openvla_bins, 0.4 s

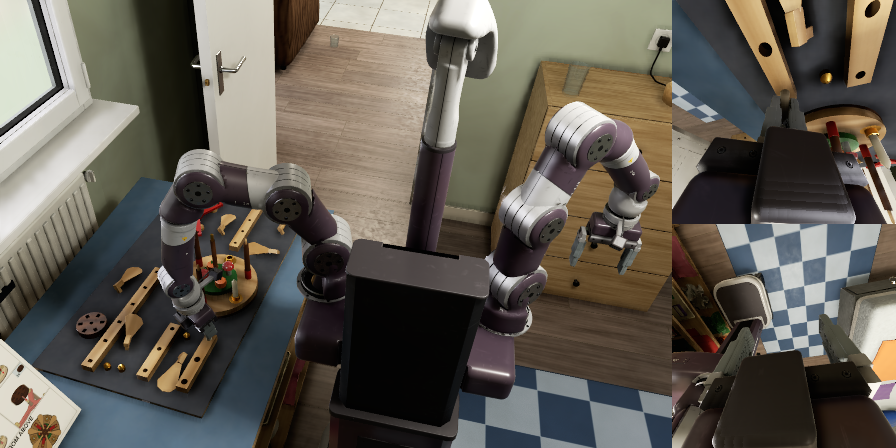R 587 87 1271, -5 76 65, 98 17 -13, 94. L -312 258 1379, 13 63 77, -70 -49 52, 12. Base. Camera 1166, 5 -76 -65

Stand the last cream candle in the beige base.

128 128 128 128 128 128 255 132 107 113 128 128 128 1 128 128 128
